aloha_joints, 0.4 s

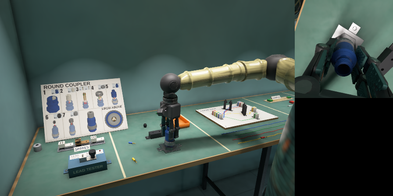R joints 95 55 81 117 91 85 -21, 656 -223 77, -1 0 -100, 99 -12 -1, 39. Torso joints 584. Camera 127 358 496, 72 -62 -31, -65 -76 -2
[1.663, 0.954, 1.409, 2.035, 1.588, 1.476, -0.373, 0.35, 0.584]

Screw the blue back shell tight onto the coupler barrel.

[1.664, 0.954, 1.404, 2.037, 1.581, 1.470, 0.456, 0.01, 0.586]
